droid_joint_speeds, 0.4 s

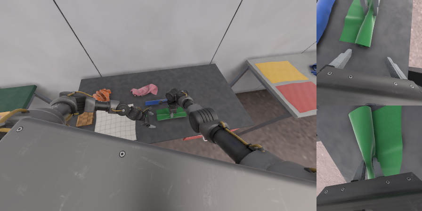R joints 42 -16 -22 23 -36 -82 -49, 494 -14 838, -26 -10 -96, 90 34 -28, 22. L joints 43 38 -97 95 -19 -20 51, 414 121 844, 22 -53 -82, -93 -38 0, 100. Torso joints 944. Base. Head 12 60. Camera 114 15 1623, 49 10 -87, 21 -98 0

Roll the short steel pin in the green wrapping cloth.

[0.00, 0.00, -0.02, -0.01, 0.01, 0.01, -0.02, 0.86, 0.00, 0.00, 0.00, -0.01, 0.00, 0.01, 0.00, 0.10, 0.000, 0.000, 0.000, 0.000, 0.00, 0.00]
